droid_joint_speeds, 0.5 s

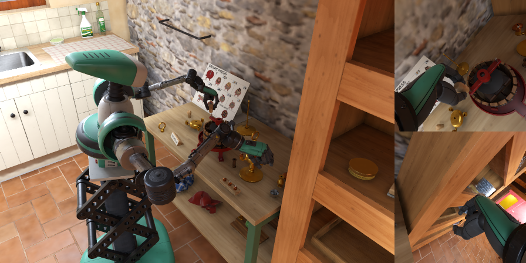R joints 92 81 -79 119 34 -74 74, 555 -399 1060, 36 -21 -91, 79 -45 42, 18, tips 15 24 124, 15 70 126, 6 43 74, -10 40 66, -21 39 60. L joints 54 50 -35 111 45 -86 39, 554 232 982, 2 -1 -100, -100 -1 -2, 16, tips 14 -30 125, 24 -61 126, 6 -61 125, -10 -43 56, -22 -42 51. Torso joints 245. Base. Camera -2 -1305 1889, 25 80 -55, 95 -30 -1

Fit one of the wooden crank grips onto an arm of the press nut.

[0.00, 0.00, 0.00, 0.00, 0.00, 0.00, 0.00, 0.81, 0.000, 0.000, 0.000, 0.000, 0.000, 0.000, 0.000, 0.000, 0.000, 0.000, 0.000, 0.000, 0.000, 0.000, 0.000, -0.02, -0.01, -0.02, -0.02, -0.02, 0.03, 0.00, 0.99, 0.000, 0.000, 0.000, 0.000, 0.000, 0.000, 0.000, 0.000, 0.000, 0.000, 0.000, 0.000, 0.000, 0.000, 0.000, 0.000, 0.000, 0.000, 0.000]
